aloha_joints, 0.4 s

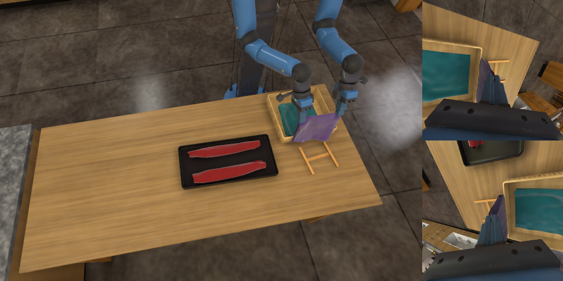R joints -25 12 97 -3 -81 -68, 558 -5 198, 43 14 -89, -90 -1 -43, 3. L joints -6 6 104 -3 -85 -83, 557 173 196, 43 0 -90, 90 1 43, 2. Torso joints 837. Base. Camera 1034 -481 1121, -44 6 -90, 18 98 -2
[-0.113, 0.097, 1.824, -0.050, -1.479, -1.455, 0.03, -0.437, 0.202, 1.685, -0.050, -1.422, -1.184, 0.03, 0.837, 0.000, 0.000, 0.000]

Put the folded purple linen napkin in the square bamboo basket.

[-0.132, -0.018, 1.895, -0.066, -1.427, -1.437, 0.00, -0.475, 0.103, 1.754, -0.067, -1.394, -1.145, 0.00, 0.837, 0.000, 0.000, 0.000]
